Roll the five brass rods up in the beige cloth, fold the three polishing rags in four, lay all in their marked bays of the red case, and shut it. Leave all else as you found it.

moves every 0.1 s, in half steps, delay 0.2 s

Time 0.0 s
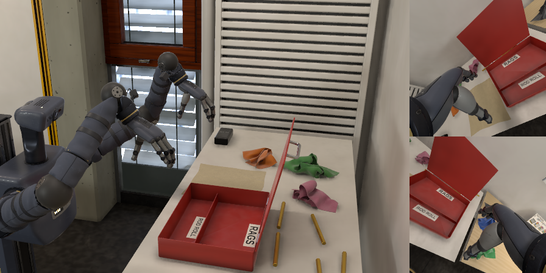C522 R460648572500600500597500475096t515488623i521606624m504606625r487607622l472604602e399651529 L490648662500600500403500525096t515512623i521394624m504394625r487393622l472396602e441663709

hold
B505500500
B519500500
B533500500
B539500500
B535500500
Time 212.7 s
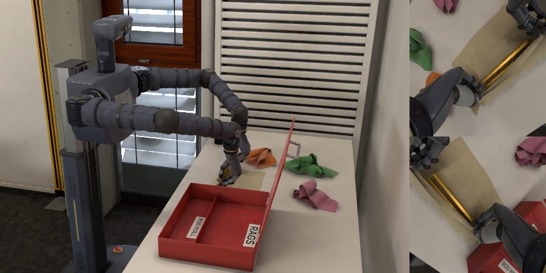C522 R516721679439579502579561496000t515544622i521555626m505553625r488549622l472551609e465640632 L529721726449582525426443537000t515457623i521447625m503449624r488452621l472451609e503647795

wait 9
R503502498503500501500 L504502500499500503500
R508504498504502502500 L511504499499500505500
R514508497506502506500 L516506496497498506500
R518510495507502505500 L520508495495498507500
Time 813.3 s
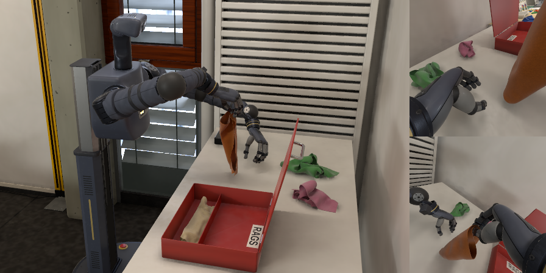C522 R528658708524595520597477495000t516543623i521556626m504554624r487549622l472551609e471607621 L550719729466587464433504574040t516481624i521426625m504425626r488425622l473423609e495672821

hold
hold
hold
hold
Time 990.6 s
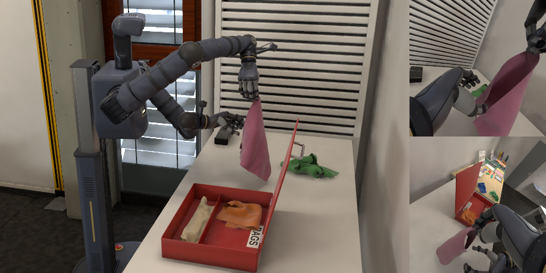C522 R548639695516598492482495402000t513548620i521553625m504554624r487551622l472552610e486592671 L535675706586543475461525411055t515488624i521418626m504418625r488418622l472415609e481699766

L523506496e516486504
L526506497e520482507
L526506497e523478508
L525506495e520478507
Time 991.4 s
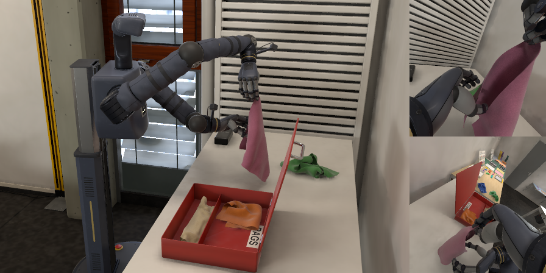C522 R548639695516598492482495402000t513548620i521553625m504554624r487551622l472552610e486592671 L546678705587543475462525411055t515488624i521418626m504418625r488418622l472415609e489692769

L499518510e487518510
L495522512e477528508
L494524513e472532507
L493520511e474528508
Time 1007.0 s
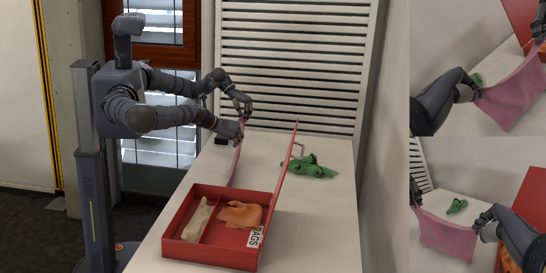C522 R528677681523583550597483484000t512550620i521551624m504555625r487551622l472552610e450625594 L542677736514597482413520546000t515459626i517447626m503452626r487453622l472451610e489671823

R527524494499502498500i499492497 L527526494501500497500
R526526492 L527526494
R526526492501502497500l500499500 L526526492498500497500
R526526492m500496498 L527528494
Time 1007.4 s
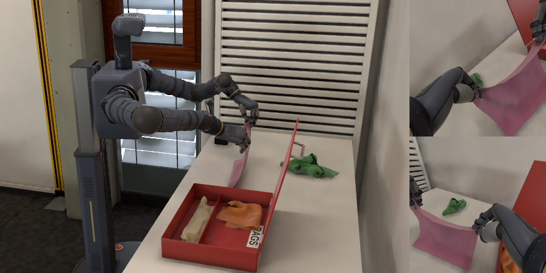C522 R534683679525583550597481484000t512550620i521551624m504555625r487550622l472552610e454626596 L549683734515597482414521546000t515459626i517447626m503452626r487453622l472451610e490674821

R526528492 L527528494499500498500
R527528494499502498500t505509496 L527526494498500497500
R527526494500502496500 L526526492
R526526492500502496500 L526528492498500497500
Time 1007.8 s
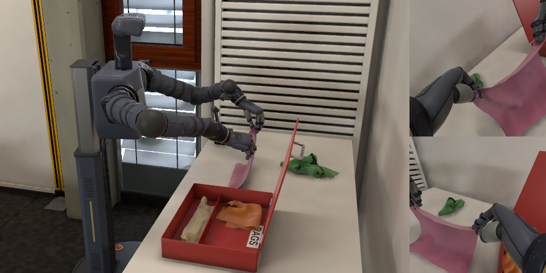C522 R540689678526583550596480483000t512549620i521551624m504555625r487550622l472552610e458630597 L555689733516597482414523546000t515459626i517447626m503452626r487453622l472451610e490677819

R526526492500502496500 L527528494497500495500
R526526492500502496500e517516509 L525526495
R526526492500502496500 L524526493498498497500
R527526494500504496500 L526526492497498495500
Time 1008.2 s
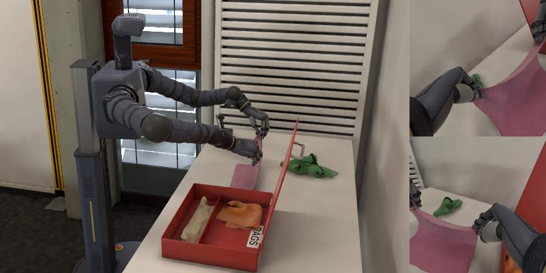C522 R546695676529582549596477481000t512550620i521551624m503555625r487550622l472551610e461634598 L561695731519596480415526545000t515459626i517447626m503452626r487453622l472451610e489680816

R524526493500504496500 L527526494497500495500
R519522494 L520520495
R514514497501502497500 L514514497501500497500
R506508499 L506508499
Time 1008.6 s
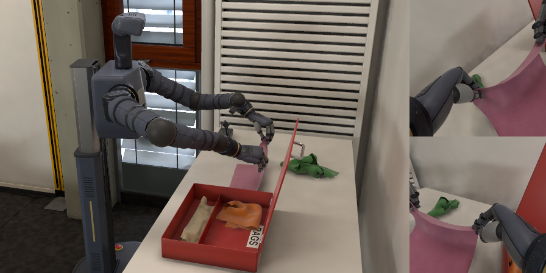C522 R552701675532581548594474480000t512549620i521551624m503555625r487550622l472551610e464639600 L567701729522595478415529544000t515459626i517447626m503452626r487453622l472451610e489682814

R502502499 L500502500499500498500
hold
hold
L501500502
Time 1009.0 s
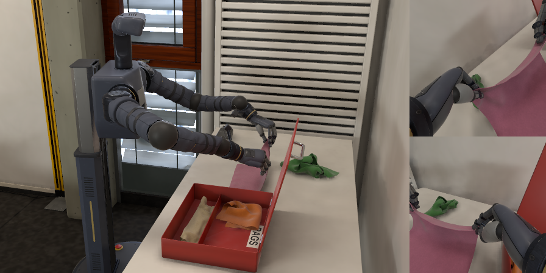C522 R554703674534581548594474479000t512549620i521551624m503555625r487550622l472551610e465641601 L569703729523595478416531544000t515459626i517447626m503452626r487453622l472451610e489683812

hold
R496502500499500498500 L497502502
R489504501495502496500 L488506502498498497500
R480510505493504492500 L478510506495498491500
R471514510490506490500 L469514511493500488500
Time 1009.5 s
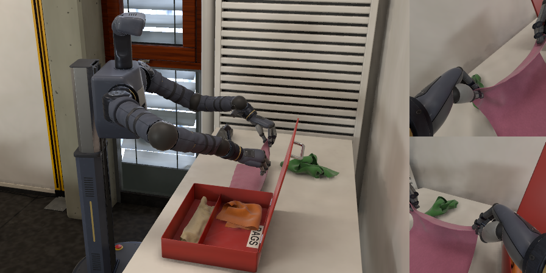C522 R554703674535581548594472479000t512549620i521551624m503555625r487550622l472551610e465641600 L568703729523595478416531544000t515459626i517447626m503452626r487453622l472451610e489683813

R469518511489508488500e500520500 L465518511493500488500
R469520511489508488500 L465520511493498488500e460526527
R468522509489506488500 L467522510493498488500
R470522508490504487500 L468524509493500488500
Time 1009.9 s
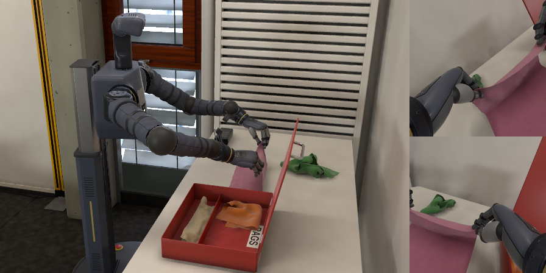C522 R548707675543581539590463476000t512550620i521551624m503555625r487550622l472551610e464645600 L562706731532591473418541541000t515459626i517447626m503452626r487453622l472451610e482689818

R470526508493504488500 L468526509493500488500
R471526510493506488500 L468526509494500490500
R471526510491506489500 L470528508494498490500
R471528510491506489500 L471530510495498487500
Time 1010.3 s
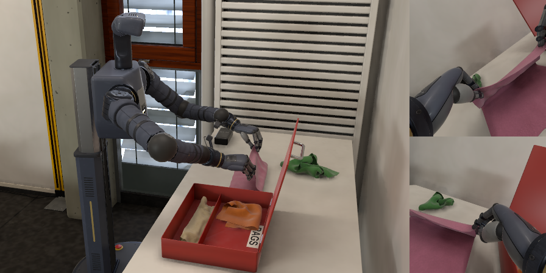C522 R542712677552579532585454476000t512550620i521551624m503555625r487550622l472551610e465651601 L555712733540586469422550538000t515459626i517447626m503452626r487453622l472451610e472695822

R471528510491504489500e511528515 L470530508496500489500
R471528510491504489500 L473528509495500491500
R473528509491504492500 L473528509495498491500
R474530508492502493500 L472530507497498490500
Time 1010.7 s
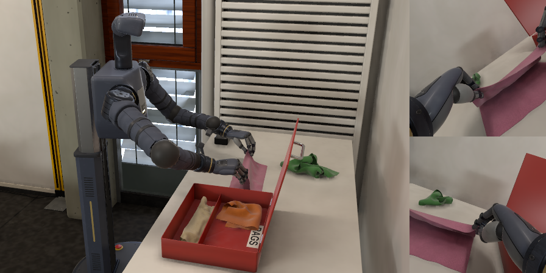C522 R536718679560576525580445476000t512550620i521551624m503555625r487550622l472551610e466658604 L549718735547581466426558536000t515459626i517447626m503452626r487453622l472451610e461702824

R474530508491502492500 L471530505497500490500
R472530507491502492500 L473530506497500490500
R476528507492502493500e508526518 L476528507498500492500
R484522504494502494500 L482522505
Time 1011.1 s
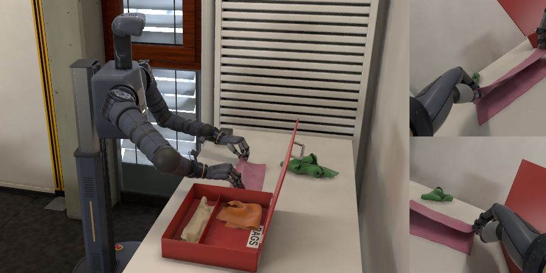C522 R530724680565574518576438479000t512550620i521551625m503555625r487550622l472551610e467665607 L543724736553577464431564533000t515459626i517447626m503452626r487453622l472451610e449708823

R491514505496502498500 L490514503498498497500
hold
R497500499 L497502499500500500500
hold
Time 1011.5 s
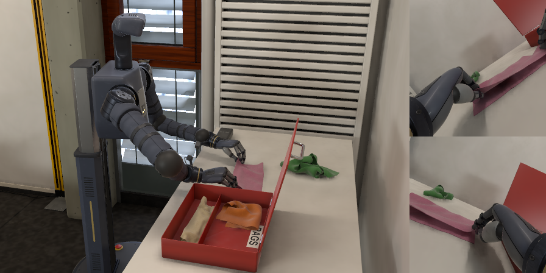C522 R527728681568572514573435480000t512550620i521551625m503555625r487550622l472551610e469670610 L540728737556574463433567532000t515459626i517447626m503452626r487453622l472451610e441711821

hold
hold
R500502504497500499500 L496502505
R500504509496500500500 L492506509
R501504513496500500500 L495504515
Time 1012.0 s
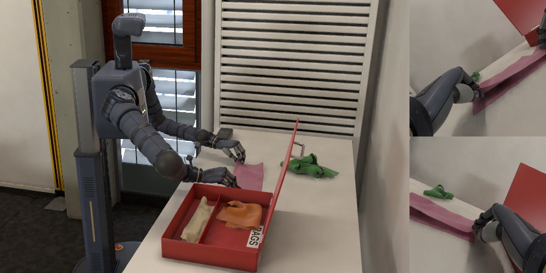C522 R527728681568572514573435480000t512550620i521551625m503555625r487550622l472551610e469670610 L539728737556574463433567532000t515459626i517447626m503452626r487453622l472451610e440711820

R503502517496500500500 L500502521
R506500522 L504500523
R507500524 L506500522
R507500524 L507500524
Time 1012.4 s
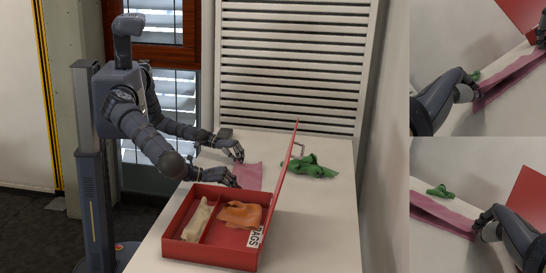C522 R527729685568573512573434482000t512550620i521551625m503555625r487550622l472551610e470672613 L539729741556574463433567532000t515459626i517447626m503452626r487453622l472451610e439711822

R506500527e517506522 L508500526
R507500528e519506526 L508500530
R509500532e518510527 L509500532
R508498534e518510527 L508500534
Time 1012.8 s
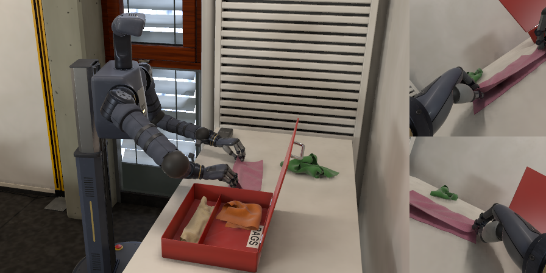C522 R528729690568573512573434482000t512550620i521551625m503555625r487550622l472551610e473674617 L540729746556574463433567532000t515459626i517447626m503452626r487453622l472451610e439708826

R507498533e516510528 L508500534
R507500528e513508523 L507500528
R506500522 L506500522
hold
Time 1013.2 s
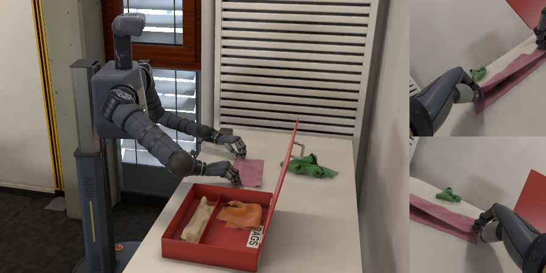C522 R530729697568573511573434482000t512550620i521551625m503555625r487550622l472551610e477676623 L542729754556574463433566532000t515459626i517447626m503452626r487453622l472451610e439705831

R499500503 L502500503
L500500500
R500500500
Rt505508497
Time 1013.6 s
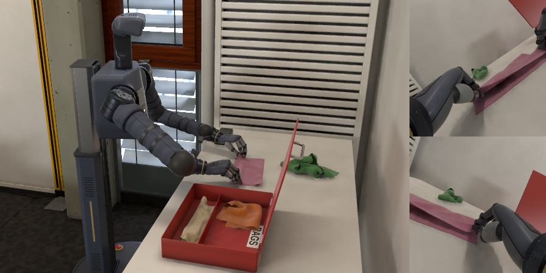C522 R531729700568573511573435482000t512550620i521551625m503555625r487550622l472551610e479677625 L543729756556574463433567532000t515459626i517447626m503452626r487453622l472451610e439704833

R500498500t505502499i499497498m501499499r500504500l500504500 L500498500t501483494i503511496m501501498r500496500l499496500
Rt504489503i500506500m500505500r500508500l500509500 L500496500t500499498i503498500m501490500r500489501l499491500
R500496500t503481504i500512501m500508501r500514500l500511500 L500496500t499510498i503489500m501484500r500485501l500484500
R500496500t504478505i500513502m500508501r501509499l500511500 L500496500t498513498i502489499m500484500r500490499l500488500
Rt503483503i499511501r500508500 Lt499514499i502489499r500492499l500492500
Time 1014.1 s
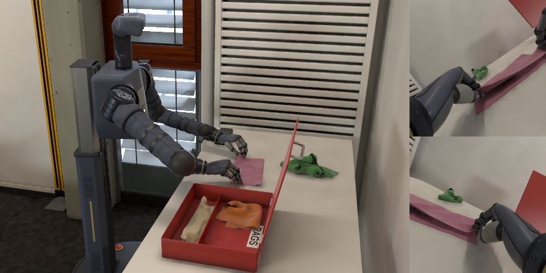C522 R531729700568573511573434482000t512546621i521554624m504558625r487555622l472557609e479677625 L543729756556574463433567532000t516459625i520445626m504448625r487447622l471445609e439703833

Rt501494501i500504500l500505500 Lt500506500i501496499m500497499l501496500
Ri500500499 Lr500496500
Rt499502500i500498500 Lm500501500
hold
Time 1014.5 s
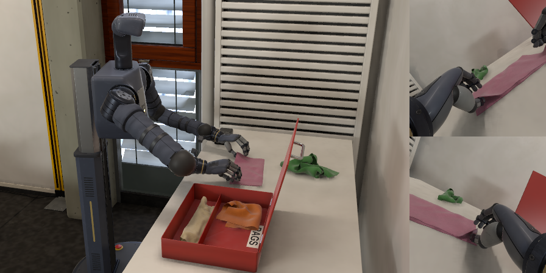C522 R531728700568573511573434482023t516527625i521566626m504565626r487565622l472566610e479677625 L543728756556574463433567532022t515472624i522435625m504435625r487436621l472434610e439703833

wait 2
R491498500 L489500504
R479498500501500502500 L475498509501500502500
R471498498500498504500 L466496513502500503500
R470496496500498504500 L464494514503500505500
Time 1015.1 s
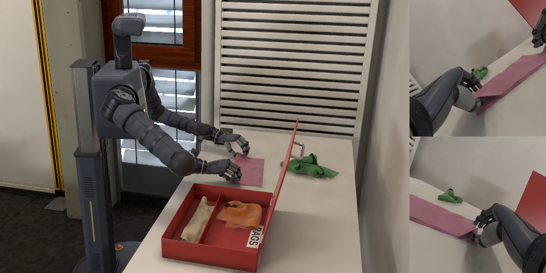C522 R530728700568573511574435482020t515529625i521564626m504565626r487565622l472567610e478677625 L542728756556574463433567532021t515471624i522435625m504436625r487435621l473433610e438703833

R479492491499492505500e495482480 L475494509504502507500
R489488485498486508500e496464468 L490490503504502507500
R497482483497482511500 L496484498504500507500
R498474480497480511500 L495478496505500509500e531466526
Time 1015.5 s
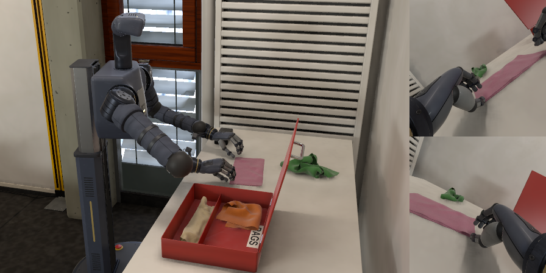C522 R524727699565575513576437485020t515529625i521564626m504565626r487565622l472567610e477676622 L535727759553577465430563534021t515471624i521435625m504436625r487435621l473433610e434699838

R496466477497478511500 L495474496506500510500e538460527
R496460477497478511500 L497468495506502510500e535464521
R497454474497480511500 L498464492505502509500e535466517
R497452474496480509500 L498462492505500509500e536468514
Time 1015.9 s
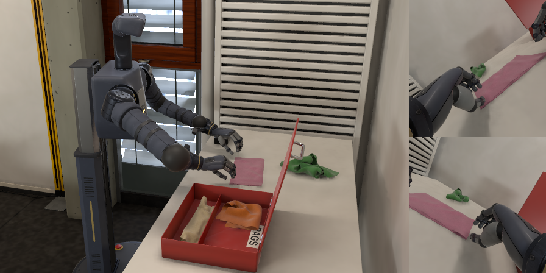C522 R523722695556580520582443498020t515529625i521564626m504565626r487565622l472567610e473664612 L534723758548582468426557536021t515471624i521435625m504436625r487435621l473433610e440693843

R495458480498482508500 L498466492504500507500e528476509
R496466484500488504500 L499474494503502505500e521484504
R498480492501494502500 L500486496
L499494498501500502500
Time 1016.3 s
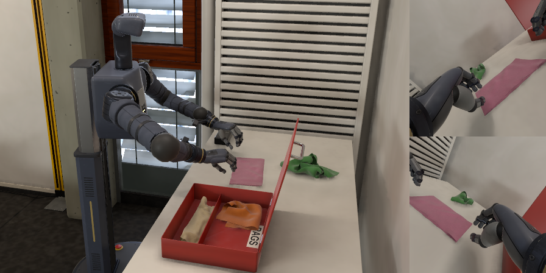C522 R522712690546585526586450512020t515529625i521564626m504565626r487565622l472567610e466651602 L533715757542586470423551538021t515471624i521435625m504436625r487435621l473433610e447686846

L500500500
hold
R503500501498498501500t500497500i500503500m500503500r500503500l500503500 L503500501t500496500i500503500m500504500r500503500l500505500
R514498508497494502500t500489500i500511500m500511500r500511500l500511500 L509500500499504498500t500495500m500505500r500504500l500506500
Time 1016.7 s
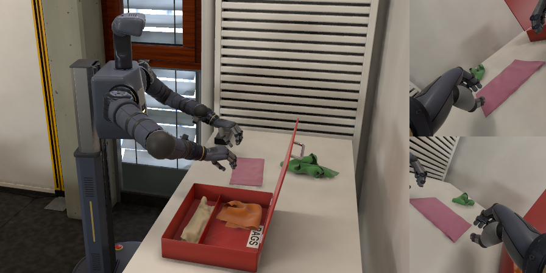C522 R522710689545585528586450514020t515529625i521564626m504565626r487565622l472567610e463648600 L533714756541587471422549539021t515471624i521435625m504436625r487435621l473433610e449685846

R530496515495488503500t500481500i500519500m500519500r500518500l499519500 L517500502499508498500i500504500m500505500r500504500
R545494527494482506500t500478500i500522500m500518500r501516501l500518500 L528500505499510498500t500496500i500504500m500505500r500504500l500506500
R557494534492476507500m500515499r500515500l501512499e542462529 L536502507499512498500t500496500m500505500r500504500l500506500
R558492536492474507500t500492499l502504499e546456536 L538502506499514498500t500496500i500504500m500505500r500504500l500506500
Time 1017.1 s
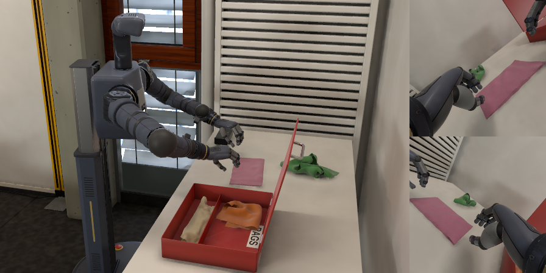C522 R525710691542586528585452519039t515520625i521574626m504574626r487575622l472578610e466647601 L535714756541586470424550541013t515467624i521438625m504440625r487438621l473439610e450684847

R553492536491474508500l501503499 L537500504498516497500t500496500i500504500m500505500r500504500l500505500
R548494535491474508500m500501500 L532500504498516497500t500496500i500504500m500505500r500504500
R545496534492474507500 L530500504499516498500t500496500i500504500r500504500
R540496534492474507500 L527500503499516498500t500496500i500504500r500505500
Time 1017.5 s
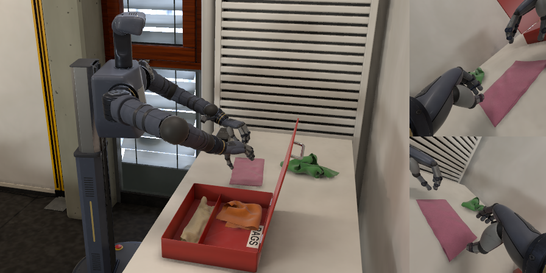C522 R537708699532590529582459538069t515505624i521589626m504589625r487589622l473588610e475638609 L543714757538585465430552549003t515463624i522443625m504446626r487443621l472445610e457678847

R538496534490474506500 L524500505498514497500t500496500i499504500
R531498533490474506500 L517502502498516497500t500495498i499502499m500502499
R524498534492474507500 L514502504498516497500t502482492i499509496m500505497
R519498533492474507500 L512500505499514498500t504469483i499517492m501509495
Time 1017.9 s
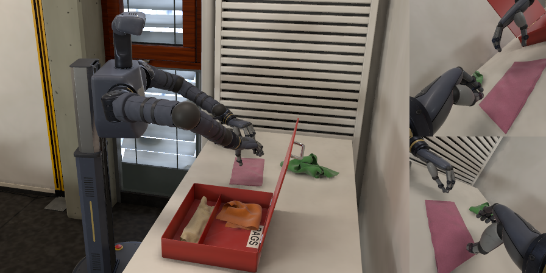C522 R546708706521594528575466557070t515505624i521589626m504589625r487590622l473592608e484629619 L549714757536584459437554556000t515459625i521447626m504449626r487448621l472447610e465668848

R515498531490474506500 L506502503499514498500t506462476i498522489m501511494
R507500533488474502500 L504502502497514499500e536446486
R502504536488474500500 L500504504498516501500t507465478
R498510536489474501500 L500506504500516500500t506468479
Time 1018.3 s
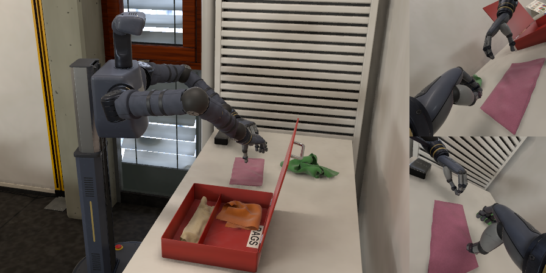C522 R550708713510596525563474573070t515505624i521589626m504589625r487590622l473592608e491621633 L552714758533583454445556562000t514453622i518446625m504451624r487449621l472447610e474654847

R495512535489474501500 L498508501500518500500t506469480
R493518536488472500500 L498510501500518500500
R492522534488474500500e515512547 L501510502499516498500
R490524531488474500500e513518539 L501512502499516498500t505471481m501508495
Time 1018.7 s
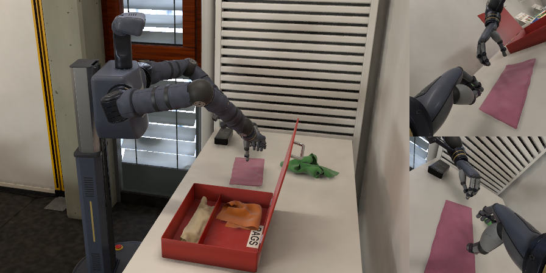C522 R550710721505598518547482587070t515505624i521589626m504589625r487590622l473592608e495619645 L552716759527582449454557568000t515449621i522446626m504453624r487449621l472447610e480646843

R491526528488474500500e513524534 L501512502500516500500
R492528523488474500500e512530530 L500514500498516501500t505473483i497522490m502507496
R496532516489476501500e511534528 L500520500497516499500t506478486i497519491m502505497e516518484
R497540511492482502500e509542520 L500530500500512500500t506477485i497520490e507532489
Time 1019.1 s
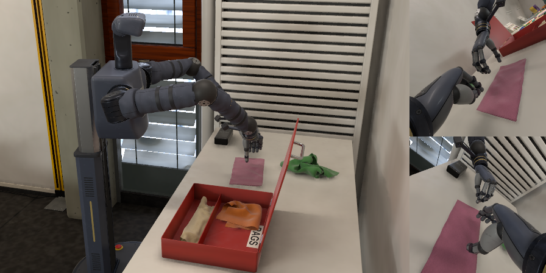C522 R548715728502600509527490596070t515505624i521589626m504589625r487590622l473592608e498623654 L552718759521581446463558573000t514446620i522447625m503454623r487449621l472447610e485644839

R498548508496490500500e508548509 L500538500500506500500t506474482i497523488m500508495e502538492
R500544504e503546498 L500538500t506474483
R500536500e501538495 L499532498t506474482
R501520497e502526496 L499518498t507476484i497521490m502507497
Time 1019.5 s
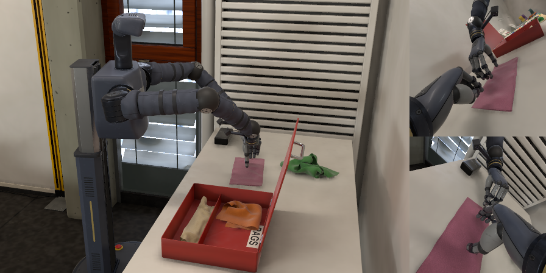C522 R547724731501600503514497599070t515505624i521589626m504589625r487590622l473592608e500632659 L551724759516581444469558575000t514445619i522447625m504453623r487449621l472447610e487650836

R500506500 Lt507477485i497520490
hold
L498500501t505481488i497517491m501506496
Lt505481489i497517492
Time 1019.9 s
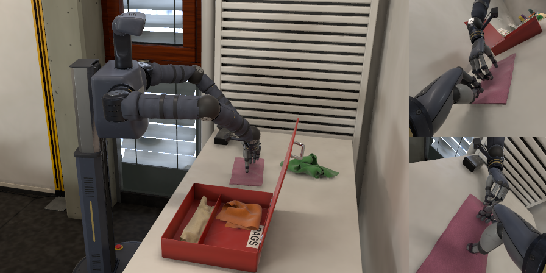C522 R547729731501600503514497599070t515505624i521589626m504589625r487590622l473592608e501637658 L551729759516581443469559575000t514444619i522448625m504453624r487449621l472447610e487653834

Lt505481488
Lt506478485i497518491m502506496
Lt506480487i498518491
Lt507477484i498521489m502508495
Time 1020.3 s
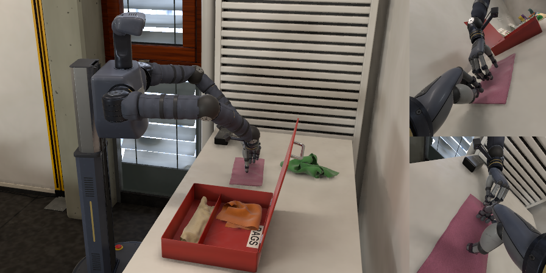C522 R547729731501600503514497599070t515505624i521589626m504589625r487590622l473592608e501637658 L551729759516581443469559575000t513444619i521448625m503453624r487449621l472447610e487653834

Lt505479486i497520490m500507496r500499500l500499500
R502502499 L502500499t502493496i497511495m499501499r500497500l500497500
R500504500 Lt500513503i498499499m500493501r500493500l500495500
R498506501e498510492 L501500497t501522506i499493501m500490502r500493500l499493500
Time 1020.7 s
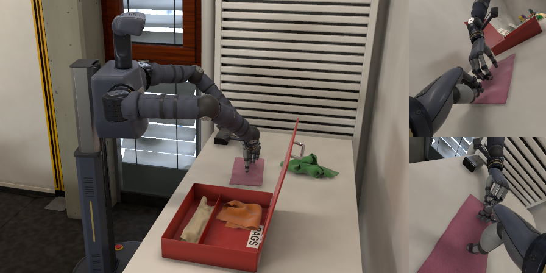C522 R547729731501600503514497599070t515505624i521589626m504589625r487590622l473592608e501637658 L551729759516581443469559575000t515443619i523449625m505453623r487449621l472447610e487653834

Re499514489 Lm500490502l500495500
R501502497
hold
hold
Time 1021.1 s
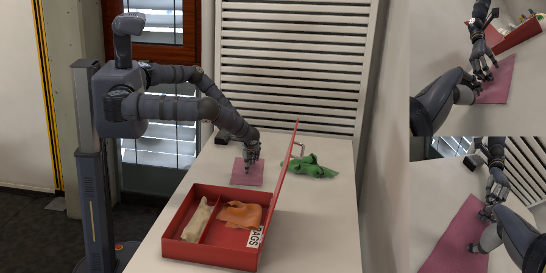C522 R547730731501600503514497599070t515505624i521589626m504589625r487590622l473592608e500639657 L552729759516581443469559575000t515445618i523445625m504451622r487442621l472440610e488654834

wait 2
L500502500
L500504500
L500506500
R498502501e501508495 L500506500
